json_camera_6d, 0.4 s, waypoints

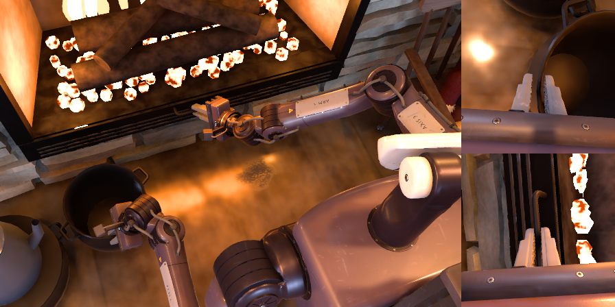R -95 -124 1384, -69 -31 65, -13 -84 -53, 8. L -309 220 1285, -51 40 76, -32 -91 27, 15. Camera 1415, 6 -47 -88
{"right": {"position": [-0.095, -0.124, 1.384], "rotation": [-0.713, 0.451, -0.536, -0.128, -0.836, -0.533], "gripper": 0.008}, "left": {"position": [-0.309, 0.220, 1.285], "rotation": [-0.799, 0.107, -0.592, -0.318, -0.910, 0.265], "gripper": 0.015}}

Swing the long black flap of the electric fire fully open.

{"right": {"position": [-0.094, -0.120, 1.385], "rotation": [-0.719, 0.443, -0.535, -0.126, -0.841, -0.527], "gripper": 0.000}, "left": {"position": [-0.308, 0.223, 1.283], "rotation": [-0.804, 0.113, -0.584, -0.323, -0.907, 0.270], "gripper": 0.000}}
